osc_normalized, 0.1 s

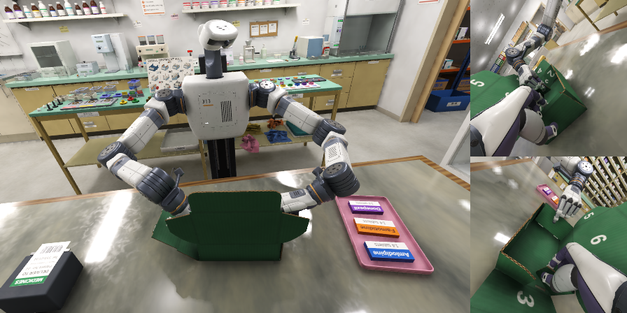R 629 -71 41, 7 1 -100, 22 97 3, 0, tips 18 43 123, 16 55 125, 7 45 63, -10 43 56, -21 42 50. L 628 130 54, 18 -36 -92, 21 92 -32, 13, tips 16 -29 123, 15 -71 125, 6 -44 69, -10 -41 62, -21 -40 56. Base. Camera 1041 -15 569, -84 7 -53, 12 99 -5

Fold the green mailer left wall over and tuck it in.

[0.000, 0.000, 0.000, 0.000, 0.000, 0.000, 1.00, 0.000, 0.000, 0.000, 0.000, 0.000, 0.000, 0.000, 0.000, 0.000, 0.000, 0.000, 0.000, 0.000, 0.000, 0.000, -0.003, 0.002, -0.001, -0.016, 0.005, 0.006, 0.95, 0.000, -0.017, -0.001, 0.001, 0.014, 0.001, 0.000, 0.000, -0.013, -0.006, 0.000, -0.011, 0.000, -0.001, -0.008, 0.000, 0.000, 0.000]
